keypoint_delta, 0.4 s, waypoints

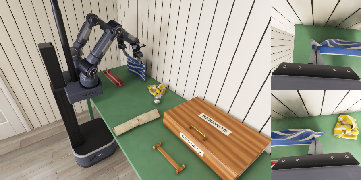R 42 568 1376, 24 96 16, 53 1 -85, 3. L -124 568 1641, 25 96 16, 53 0 -85, 3. Base. Camera 794, 0 55 84, 100 1 0

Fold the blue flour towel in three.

R474509493490502498494502490 L474509493494502490490502498 B500500500
